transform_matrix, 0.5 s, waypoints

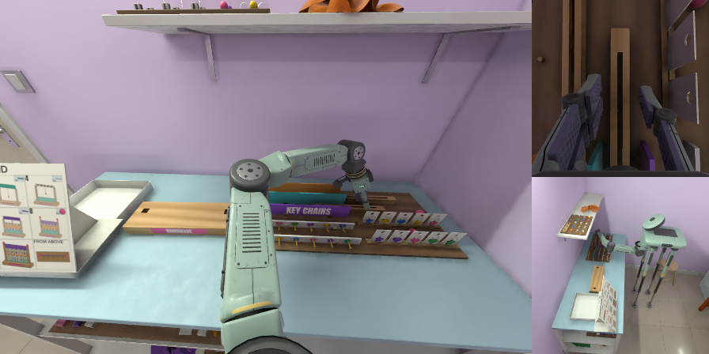R 774 -356 69, 0 -47 -88, -100 1 0, 40. Base. Head 3 36. Camera 243 5 556, 81 4 -59, 5 -100 0
matrix: -0.012 -1.000 -0.002 0.774 -0.885 0.012 -0.466 -0.356 0.466 -0.003 -0.885 0.069; gripper: 0.040
base: 0.000 0.000 0.000
head: 0.051 0.626

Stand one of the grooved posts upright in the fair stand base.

matrix: -0.012 -1.000 -0.002 0.775 -0.885 0.011 -0.466 -0.355 0.466 -0.003 -0.885 0.038
